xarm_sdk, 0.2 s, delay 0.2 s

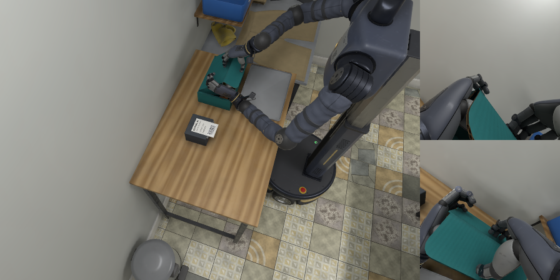R 529 22 192, 5 0 -100, 100 1 5, 69, tips 16 6 125, 21 90 125, 4 90 125, -12 90 121, -27 92 108. L 584 84 202, 60 -72 34, -64 -69 -35, 77, tips 16 9 124, 23 -81 105, 5 -84 111, -13 -79 106, -32 -69 91. Base. Camera 258 923 1217, 19 -42 -89, -92 -39 -1
right.set_servo_cartesian([529.0, 21.7, 192.1, 177.4, -0.1, 90.6])
right.set_gripper_position(611)
right.move_thumb(15.7, 5.8, 124.6)
right.move_index(20.6, 89.6, 125.3)
right.move_middle(4.2, 90.0, 125.3)
right.move_ring(-12.2, 89.9, 121.4)
right.move_little(-27.2, 91.7, 108.3)
left.set_servo_cartesian([584.3, 83.5, 201.7, -45.9, -61.1, 179.5])
left.set_gripper_position(678)
left.move_thumb(16.0, 9.3, 123.5)
left.move_index(23.4, -80.5, 105.3)
left.move_middle(4.6, -84.0, 111.1)
left.move_ring(-13.2, -78.7, 106.1)
left.move_little(-32.0, -68.6, 90.9)
base.move(0.0, 0.0, 0.0)

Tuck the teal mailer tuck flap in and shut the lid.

right.set_servo_cartesian([530.9, 21.5, 190.8, 177.2, -0.1, 90.4])
right.set_gripper_position(479)
right.move_thumb(16.8, 10.9, 124.6)
right.move_index(20.6, 87.6, 125.3)
right.move_middle(4.2, 86.9, 125.3)
right.move_ring(-12.2, 89.7, 121.4)
right.move_little(-27.3, 91.9, 108.5)
left.set_servo_cartesian([582.8, 103.3, 198.6, -45.8, -61.3, 179.6])
left.set_gripper_position(638)
left.move_thumb(19.1, 4.7, 124.7)
left.move_index(23.4, -80.4, 105.3)
left.move_middle(4.6, -84.3, 110.9)
left.move_ring(-13.1, -79.2, 106.8)
left.move_little(-31.9, -68.4, 91.7)
